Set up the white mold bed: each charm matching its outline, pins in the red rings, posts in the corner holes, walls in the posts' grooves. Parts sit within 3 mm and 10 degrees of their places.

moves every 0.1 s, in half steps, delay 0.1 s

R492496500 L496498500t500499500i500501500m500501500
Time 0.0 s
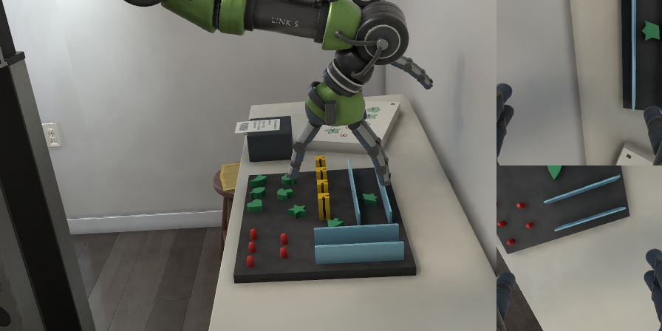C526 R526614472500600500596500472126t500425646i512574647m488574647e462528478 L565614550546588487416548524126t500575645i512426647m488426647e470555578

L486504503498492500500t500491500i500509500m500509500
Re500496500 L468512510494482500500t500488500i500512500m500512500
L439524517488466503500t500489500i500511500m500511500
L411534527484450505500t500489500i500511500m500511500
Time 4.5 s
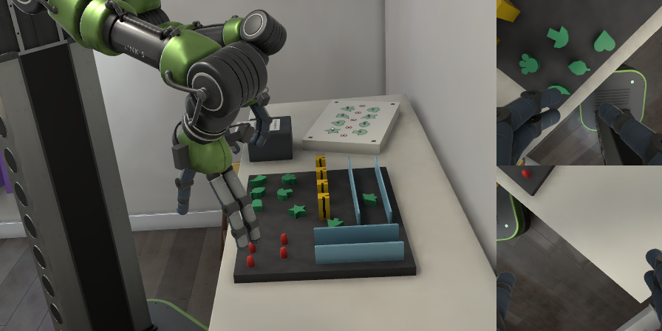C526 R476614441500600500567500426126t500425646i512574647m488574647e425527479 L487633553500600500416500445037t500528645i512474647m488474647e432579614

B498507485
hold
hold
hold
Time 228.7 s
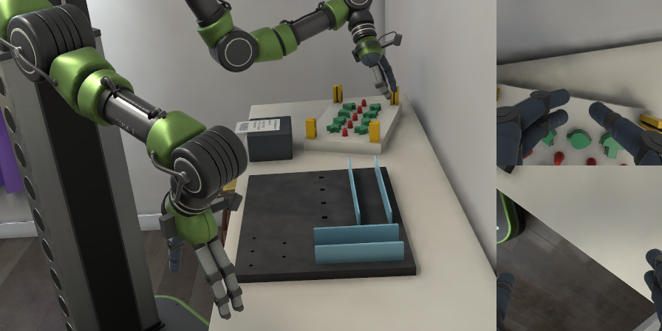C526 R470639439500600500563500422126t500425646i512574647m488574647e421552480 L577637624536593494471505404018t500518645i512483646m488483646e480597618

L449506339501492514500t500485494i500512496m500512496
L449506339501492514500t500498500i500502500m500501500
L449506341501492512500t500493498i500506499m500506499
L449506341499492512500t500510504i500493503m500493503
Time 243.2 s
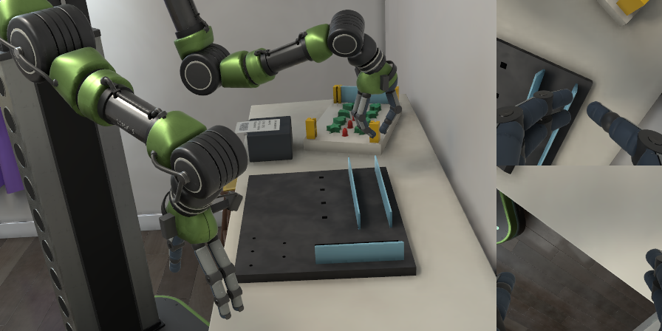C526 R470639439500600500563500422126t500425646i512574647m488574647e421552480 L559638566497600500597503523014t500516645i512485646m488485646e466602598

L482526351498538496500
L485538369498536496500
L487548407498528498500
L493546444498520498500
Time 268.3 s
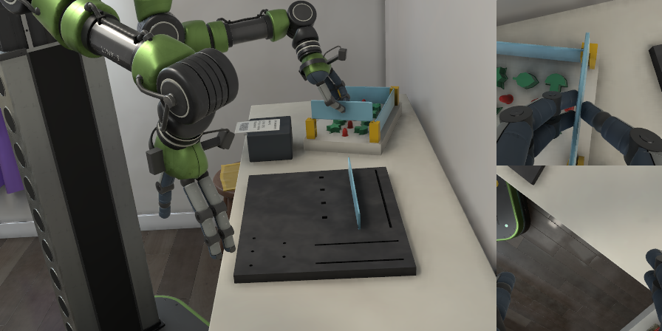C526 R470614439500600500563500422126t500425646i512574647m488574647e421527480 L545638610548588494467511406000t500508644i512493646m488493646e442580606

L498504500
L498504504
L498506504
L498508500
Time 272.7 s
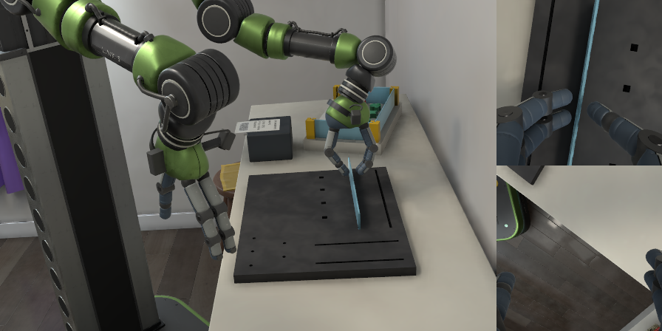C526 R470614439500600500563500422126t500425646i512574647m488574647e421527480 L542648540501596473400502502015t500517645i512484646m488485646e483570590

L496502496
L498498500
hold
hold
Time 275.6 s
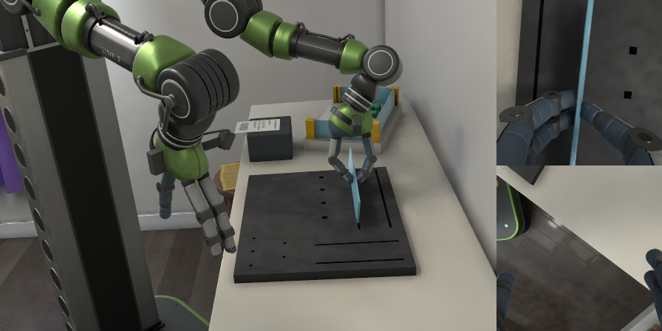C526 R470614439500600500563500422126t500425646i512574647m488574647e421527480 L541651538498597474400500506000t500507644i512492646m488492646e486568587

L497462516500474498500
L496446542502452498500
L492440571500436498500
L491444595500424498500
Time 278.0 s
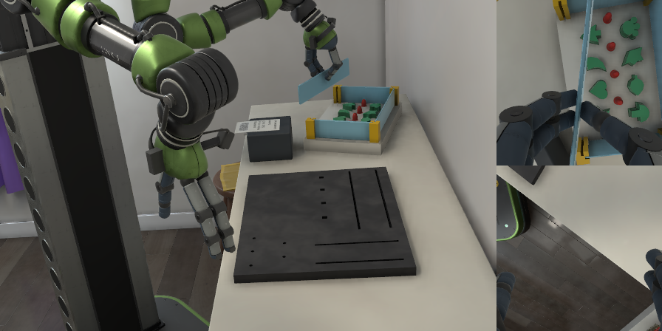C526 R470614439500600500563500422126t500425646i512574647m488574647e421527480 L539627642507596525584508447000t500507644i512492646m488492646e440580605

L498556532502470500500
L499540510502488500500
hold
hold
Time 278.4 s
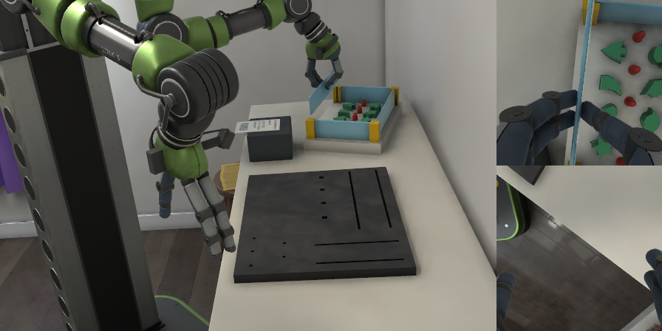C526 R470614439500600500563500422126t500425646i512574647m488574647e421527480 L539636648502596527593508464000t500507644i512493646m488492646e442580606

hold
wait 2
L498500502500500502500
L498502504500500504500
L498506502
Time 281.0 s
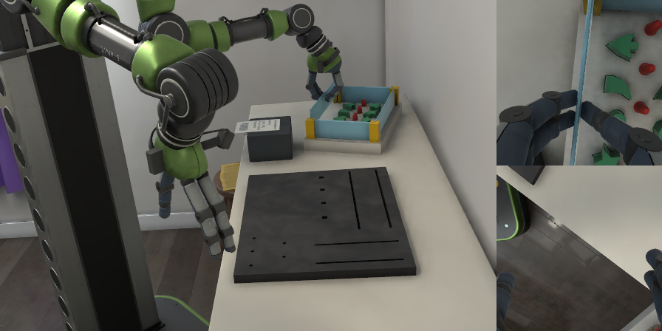C526 R470614439500600500563500422126t500425646i512574647m488574647e421527480 L539645648500596527593510464000t500507644i512493646m488493646e443580607

L498532500
L498520502
hold
hold
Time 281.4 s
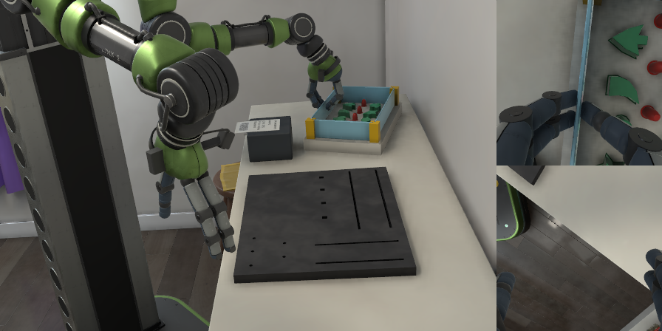C526 R470614439500600500563500422126t500425646i512574647m488574647e421527480 L539650648499596527593510464000t500507644i512493646m488493646e444580607

hold
Lt500484492i500515492m500515492
L498496500t500494498i500505498m500505498
Lt500501500i500499500m500499500
L498494500t500502500i500498500m500498500
Lt500503500i500497500m500497500
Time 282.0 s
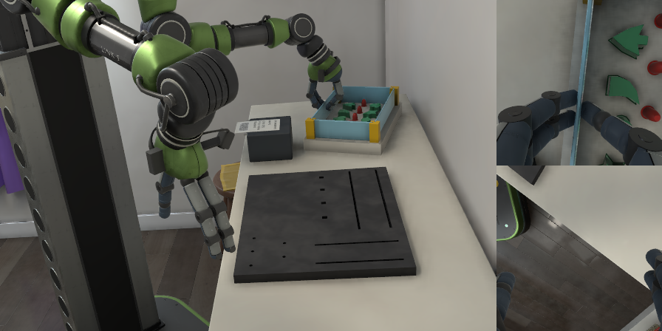C526 R470614439500600500563500422126t500425646i512574647m488574647e421527480 L539650648500596527593510464000t500509645i512491646m488491646e444580607

L498492500
L498480500
L496462498t500502500i500498500m500499500
L486436495t500502500m500498500
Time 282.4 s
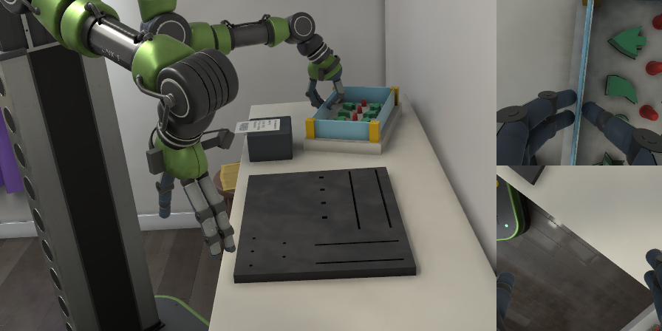C526 R470614439500600500563500422126t500425646i512574647m488574647e421527480 L539649648500596527593510464005t500511645i512489646m488489646e444580607

L473416491t500505500i500496500m500496500
L451406483t500513500i500488500m500488500
L435408476t500513500i500488500m500488500
L424414470
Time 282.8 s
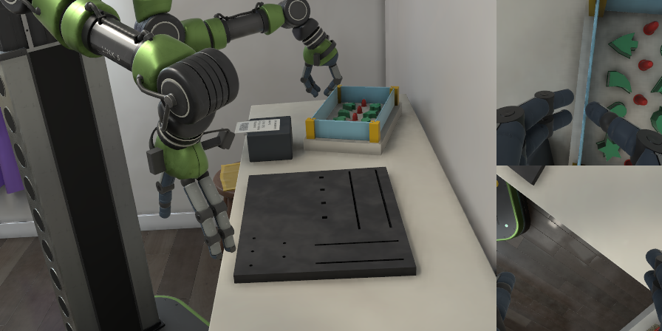C526 R470614439500600500563500422126t500425646i512574647m488574647e421527480 L536637647500596527593510464016t500517645i512484646m488484646e440580605

L424422470
L437438476i500498500
L453456483
L471474490m500499500
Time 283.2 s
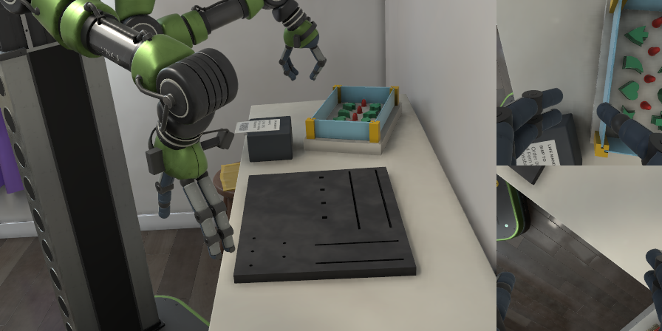C526 R470614439500600500563500422126t500425646i512574647m488574647e421527480 L524623642500596527593510464034t500526645i512475646m488475646e428578600

hold
hold
hold
hold
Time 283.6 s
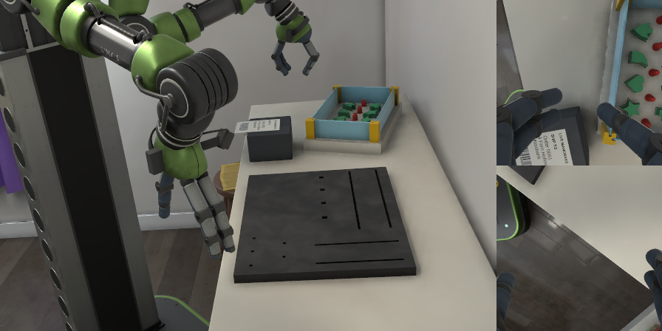C526 R470614439500600500563500422126t500425646i512574647m488574647e421527480 L521620640500596527593510464035t500527645i512475646m488475646e425578599

hold
hold
hold
hold
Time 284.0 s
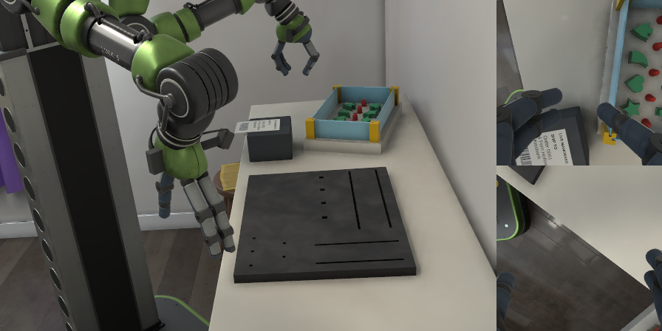C526 R470614439500600500563500422126t500425646i512574647m488574647e421527480 L521620640500596527593510464035t500527645i512475646m488475646e426578599

hold
hold
hold
hold
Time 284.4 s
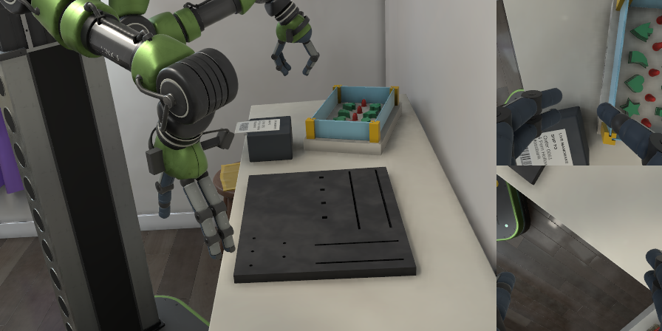C526 R470614439500600500563500422126t500425646i512574647m488574647e421527480 L521620640500596527593510464035t500527645i512475646m488475646e426578599

done
